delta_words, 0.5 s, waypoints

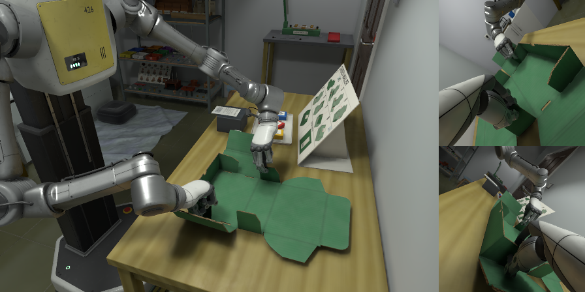R -40 608 616, 31 94 15, 60 -31 74, 0, tips 19 43 121, 20 59 123, 7 48 68, -11 47 60. L 145 579 779, 22 95 -20, 47 8 88, 0, tips 18 -44 133, 26 -56 135, 9 -56 135, -12 -47 60. Base. Camera 1403, 0 54 84, 100 0 0

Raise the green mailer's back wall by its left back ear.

R down 13 tipaway 0t503525489i505474483m500500500r500499500 L left 40 down 38 away 17 tipnear 6 tipright 10t504467483i494519491m496517490r500500500 B500500500
